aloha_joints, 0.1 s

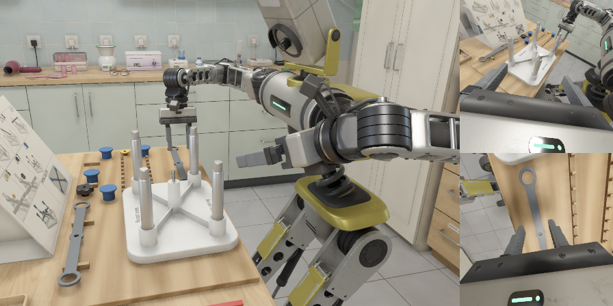R joints 72 85 -68 131 -82 88 -43, 310 -294 91, 0 16 -99, 100 -3 0, 47. L joints 81 125 -67 130 -17 66 -68, 257 286 276, 37 -83 -41, -91 -41 0, 110. Torso joints 327. Base. Camera 507 854 507, -28 -89 -35, -96 30 2
[1.412, 2.190, -1.161, 2.273, -0.289, 1.156, -1.183, 1.00, 1.265, 1.489, -1.186, 2.281, -1.423, 1.530, -0.746, 0.43, 0.327, 0.000, 0.000, 0.000]

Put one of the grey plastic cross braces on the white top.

[1.412, 2.190, -1.161, 2.273, -0.289, 1.156, -1.183, 1.00, 1.250, 1.487, -1.196, 2.286, -1.453, 1.526, -0.741, 0.43, 0.327, 0.000, 0.000, 0.000]
